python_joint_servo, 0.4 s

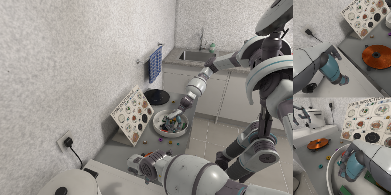R joints 58 50 -93 114 18 -19 85, 463 21 809, -20 59 -78, 91 41 8, 0, tips 24 42 133, 27 69 135, 9 55 81. L joints 28 93 -44 115 71 -27 14, 522 500 955, 1 0 -100, -95 31 -1, 50, tips 21 -10 153, 21 -106 155, 8 -54 93. Torso joints 550. Base. Camera 301 879 1702, 33 -76 -56, -93 -37 -4
right.servo_j([1.013, 0.869, -1.630, 1.992, 0.306, -0.326, 1.479])
right.gripper.move(0.000)
right.move_thumb(0.024, 0.042, 0.133)
right.move_index(0.027, 0.069, 0.135)
right.move_middle(0.009, 0.055, 0.081)
left.servo_j([0.495, 1.631, -0.772, 2.003, 1.247, -0.478, 0.250])
left.gripper.move(0.050)
left.move_thumb(0.021, -0.010, 0.153)
left.move_index(0.021, -0.106, 0.155)
left.move_middle(0.008, -0.054, 0.093)
torso.move(0.550)
base.move(0.000, 0.000, 0.000)

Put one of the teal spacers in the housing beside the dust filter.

right.servo_j([1.012, 0.869, -1.628, 1.996, 0.304, -0.331, 1.479])
right.gripper.move(0.001)
right.move_thumb(0.024, 0.041, 0.133)
right.move_index(0.027, 0.070, 0.135)
right.move_middle(0.009, 0.056, 0.081)
left.gripper.move(0.049)
left.move_middle(0.008, -0.054, 0.092)
